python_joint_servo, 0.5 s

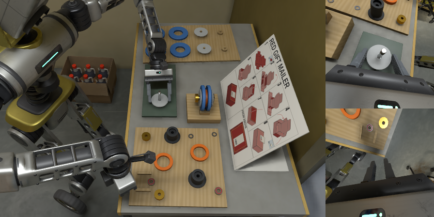R joints 116 39 -120 93 -70 77 -8, 478 -202 142, 0 0 -100, 82 -57 0, 23. L joints 92 78 -120 123 -84 25 -29, 392 205 36, 35 -60 -72, -87 -50 0, 69. Torso joints 417. Base. Camera 708 -418 909, -26 54 -80, 90 44 0
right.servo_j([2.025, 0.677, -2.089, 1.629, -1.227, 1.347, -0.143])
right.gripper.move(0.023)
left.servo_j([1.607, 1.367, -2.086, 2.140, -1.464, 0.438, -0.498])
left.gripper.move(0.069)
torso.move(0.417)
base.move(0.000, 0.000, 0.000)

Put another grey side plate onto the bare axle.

right.servo_j([2.030, 0.675, -2.092, 1.627, -1.222, 1.348, -0.145])
left.servo_j([1.640, 1.360, -2.128, 2.137, -1.462, 0.423, -0.499])
left.gripper.move(0.083)
torso.move(0.416)
